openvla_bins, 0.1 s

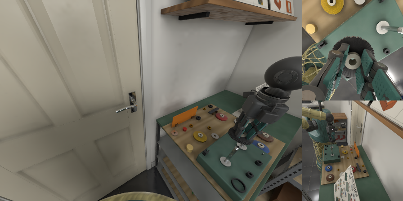R 365 120 397, 0 82 57, 92 21 -32, 24. Camera 561, 0 -83 -56

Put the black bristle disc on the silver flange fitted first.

125 132 124 128 128 128 2
